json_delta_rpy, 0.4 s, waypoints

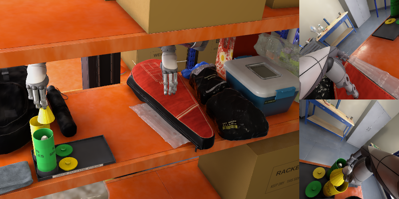R 691 -628 270, 6 -3 -100, 86 -50 7, 17, tips 15 29 134, 26 65 136, 7 60 135, -11 46 60. L 680 -64 187, 0 0 -100, -92 40 0, 104, tips 9 10 133, 25 -112 135, 6 -113 135, -11 -113 131. Base. Camera 1847 -938 1064, -69 47 -55, 53 84 5

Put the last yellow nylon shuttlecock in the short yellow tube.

{"right": {"position": {"x": -16.1, "y": -19.0, "z": -1.9}, "rotation": {"roll": -0.1, "pitch": 0.4, "yaw": 0.4}, "grip": 0.02, "thumb": {"thumb_x": 0.9, "thumb_y": 11.9, "thumb_z": -2.6}, "index": {"index_x": -1.5, "index_y": -7.2, "index_z": -2.8}, "middle": {"middle_x": -0.4, "middle_y": -3.3, "middle_z": -2.2}, "ring": {"ring_x": 0.0, "ring_y": -0.8, "ring_z": 0.6}}, "left": {"position": {"x": -0.6, "y": 0.0, "z": 0.3}, "thumb": {"thumb_x": 0.0, "thumb_y": -0.1, "thumb_z": 0.0}, "middle": {"middle_x": 0.0, "middle_y": 0.1, "middle_z": 0.0}, "ring": {"ring_x": 0.0, "ring_y": -0.1, "ring_z": 0.0}}, "base": {"forward": -0.2, "left": 0.0, "turn_left": 0.0}}
